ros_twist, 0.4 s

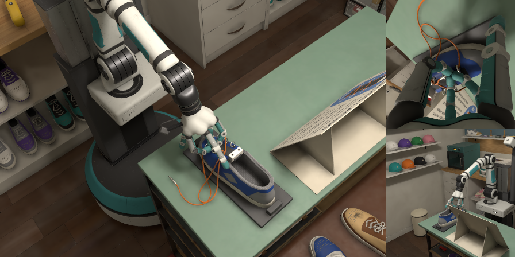R 574 -16 91, 41 3 -91, -9 100 -1, 3, tips 0 -8 134, 101 -33 140, 7 8 133, -6 8 134, -93 -30 143. Base. Camera 1087 -420 1114, -48 33 -81, 66 75 -8

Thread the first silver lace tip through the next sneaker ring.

twist: {linear: {x: -0.016, y: 0.000, z: 0.003}, angular: {x: 0.13, y: 0.54, z: -0.18}}
gripper: {position: 0.000}
thumb: {thumb_x: 0.000, thumb_y: 0.000, thumb_z: 0.000}
index: {index_x: 0.000, index_y: 0.000, index_z: 0.000}
middle: {middle_x: 0.000, middle_y: 0.000, middle_z: 0.000}
ring: {ring_x: 0.000, ring_y: 0.000, ring_z: 0.000}
little: {little_x: 0.000, little_y: 0.000, little_z: 0.000}
cmd_vel: {linear: {x: 0.000, y: 0.000}, angular: {z: 0.000}}
